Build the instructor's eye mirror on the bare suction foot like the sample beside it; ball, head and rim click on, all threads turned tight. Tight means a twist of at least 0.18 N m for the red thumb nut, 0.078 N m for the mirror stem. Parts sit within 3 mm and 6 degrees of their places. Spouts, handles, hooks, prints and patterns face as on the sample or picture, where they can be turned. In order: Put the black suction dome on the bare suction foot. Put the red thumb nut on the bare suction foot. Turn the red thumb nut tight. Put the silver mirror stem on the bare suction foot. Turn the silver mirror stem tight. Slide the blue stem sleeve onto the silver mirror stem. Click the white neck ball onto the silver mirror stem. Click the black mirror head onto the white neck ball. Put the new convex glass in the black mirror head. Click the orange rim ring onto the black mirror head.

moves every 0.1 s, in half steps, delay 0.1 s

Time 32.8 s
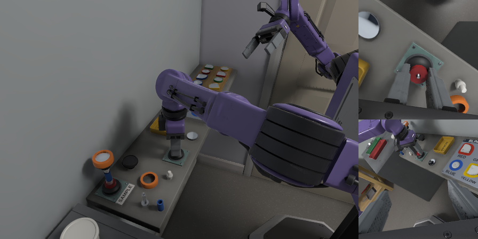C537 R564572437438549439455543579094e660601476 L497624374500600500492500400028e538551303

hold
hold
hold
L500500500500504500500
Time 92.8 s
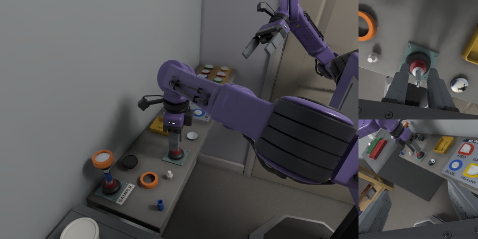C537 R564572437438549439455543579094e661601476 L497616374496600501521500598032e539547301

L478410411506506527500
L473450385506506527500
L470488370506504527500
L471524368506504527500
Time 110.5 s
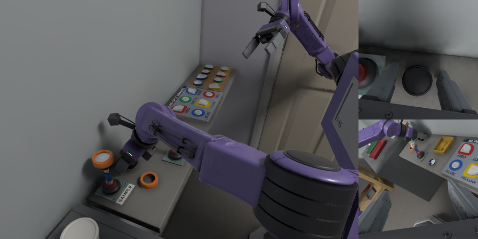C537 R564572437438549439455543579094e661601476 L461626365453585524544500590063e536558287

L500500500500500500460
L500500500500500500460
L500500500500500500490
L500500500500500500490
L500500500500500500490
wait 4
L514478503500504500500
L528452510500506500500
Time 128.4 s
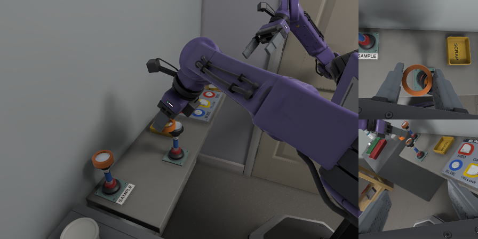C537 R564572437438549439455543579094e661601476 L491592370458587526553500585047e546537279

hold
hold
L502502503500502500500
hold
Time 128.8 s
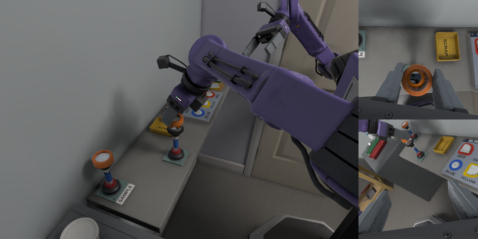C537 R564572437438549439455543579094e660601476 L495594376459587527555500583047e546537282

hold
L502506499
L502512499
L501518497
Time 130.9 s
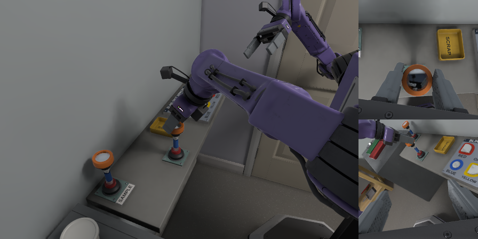C537 R565572437438549439455542579094e661601476 L495600376457586528556501583047e544539282

L500502500
L500496500
hold
hold
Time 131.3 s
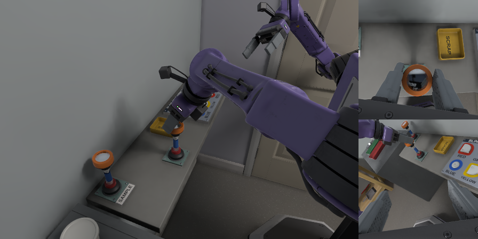C537 R564572437438549439456543579094e660601476 L495600376459587527556500583047e544539282

hold
hold
L500498500
L500500500500500500513
hold
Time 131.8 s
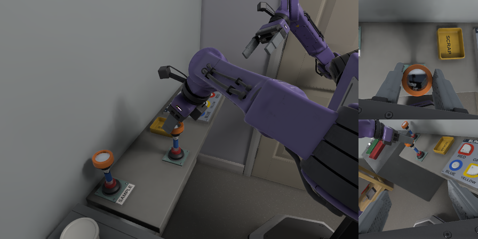C537 R564572437438549439456543579094e660601476 L495600376459587527556500583047e544539282

L502502499
hold
hold
hold
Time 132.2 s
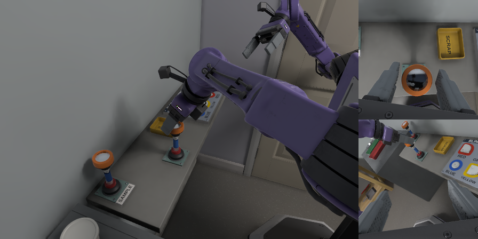C537 R564572437438549439455543579094e661601476 L495600376459587527556500583060e544539282

hold
L508480494
L518458488
L538430477
L554414466
L561420461
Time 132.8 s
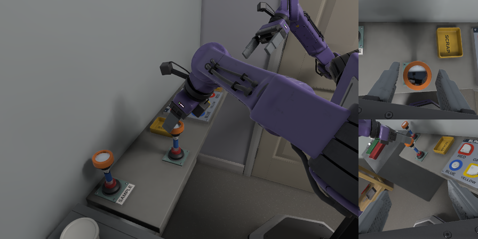C537 R564572437438549439455543579094e660601476 L498594374459587527556500583060e547536278

L557436464
L541462475
hold
L508492494
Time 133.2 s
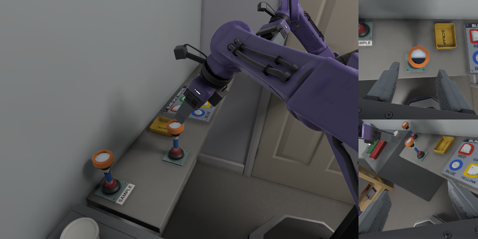C537 R564572437438549439455543579094e660601476 L506584369459587527556500583060e551532273

hold
hold
hold
hold
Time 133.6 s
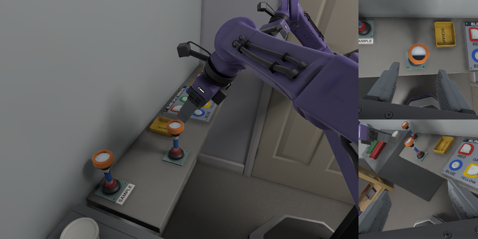C537 R564572437438549439455543579094e660601476 L506584368459587527556500583060e552532273

hold
hold
hold
hold
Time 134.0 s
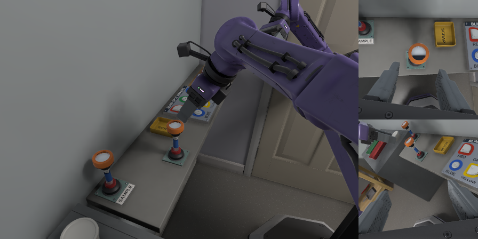C537 R564572437438549439455543579094e661601476 L506584368459587527556500583060e552532273

hold
hold
hold
hold
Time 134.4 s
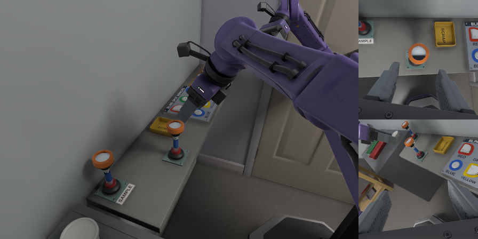C537 R564572437438549439455543579094e661601476 L506584368459587527556500583060e552532273

done
